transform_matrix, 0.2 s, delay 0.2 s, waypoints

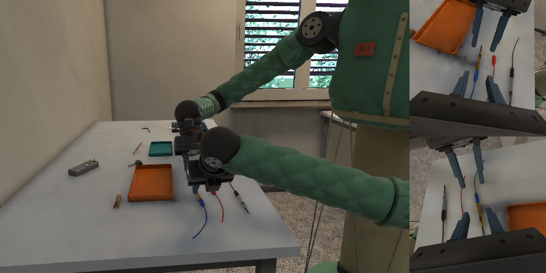R 665 -279 65, 31 57 -77, 88 -47 0, 38. L 708 -200 63, -32 -59 -74, -88 47 0, 38. Camera 1205 357 402, -65 -72 -26, -74 67 0
right matrix: 0.362 0.881 0.306 0.665 0.675 -0.474 0.565 -0.279 0.643 0.002 -0.766 0.065; gripper: 0.038
left matrix: -0.349 -0.882 -0.315 0.708 -0.656 0.470 -0.590 -0.200 0.669 0.001 -0.743 0.063; gripper: 0.038

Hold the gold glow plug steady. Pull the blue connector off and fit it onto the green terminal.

right matrix: 0.363 0.880 0.307 0.665 0.676 -0.475 0.563 -0.278 0.641 0.003 -0.767 0.059
left matrix: -0.349 -0.883 -0.313 0.707 -0.657 0.469 -0.591 -0.201 0.669 0.000 -0.743 0.059
